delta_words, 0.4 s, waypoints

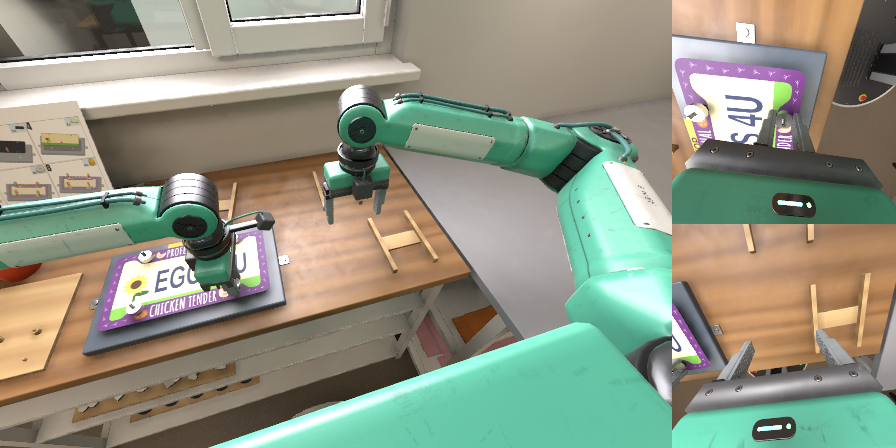R 38 406 395, 0 100 1, 96 0 27, 92. L -200 473 267, 0 100 -1, 20 -1 -98, 23. Base. Head -16 48. Camera 523, 0 75 67, 100 0 0

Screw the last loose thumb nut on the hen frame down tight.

R right 0 L left 1 cw 35 close 10 B500500500 E500500
